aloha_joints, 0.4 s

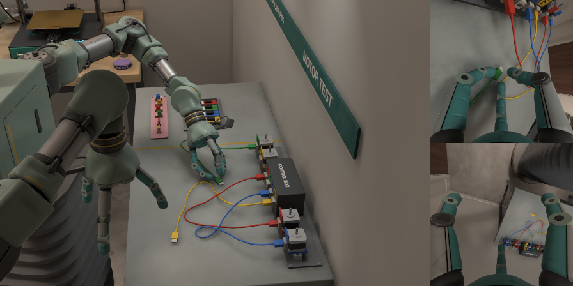R joints 113 51 -79 117 -116 139 109, 382 -244 296, 0 0 -100, 0 100 0, 142, tips 0 -82 147, 71 41 147, -71 41 147. L joints 87 71 -115 112 -77 20 -42, 491 260 29, 45 -62 -64, 38 -52 77, 26, tips 0 21 146, 18 -10 147, -18 -11 147. Torso joints 366. Base. Camera 650 -931 914, -11 83 -55, 99 13 -1
[1.514, 1.247, -2.011, 1.946, -1.336, 0.341, -0.727, 0.18, 0.000, 0.021, 0.146, 0.018, -0.010, 0.147, -0.018, -0.011, 0.147, 1.966, 0.891, -1.370, 2.040, -2.027, 2.425, 1.896, 1.00, 0.000, -0.082, 0.147, 0.071, 0.041, 0.147, -0.071, 0.041, 0.147, 0.366, 0.000, 0.000, 0.000]

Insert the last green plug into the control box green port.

[1.467, 1.214, -2.007, 1.917, -1.325, 0.297, -0.730, 0.18, 0.000, 0.020, 0.146, 0.018, -0.010, 0.147, -0.018, -0.011, 0.147, 1.966, 0.890, -1.371, 2.038, -2.027, 2.425, 1.895, 1.00, 0.000, -0.082, 0.147, 0.071, 0.041, 0.147, -0.071, 0.041, 0.147, 0.366, 0.000, 0.000, 0.000]
